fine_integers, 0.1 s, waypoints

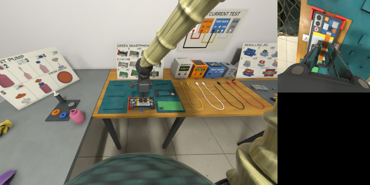R 554 -55 872, 0 0 -100, 100 -4 0, 20. Head -3 43. Camera 133 -5 1320, 73 -4 -68, -5 -100 0
55412,-5481,87186,22621,21778,-72,2028,-518,7502

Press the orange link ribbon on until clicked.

55488,-5454,87403,22518,21875,-75,2027,-469,7497
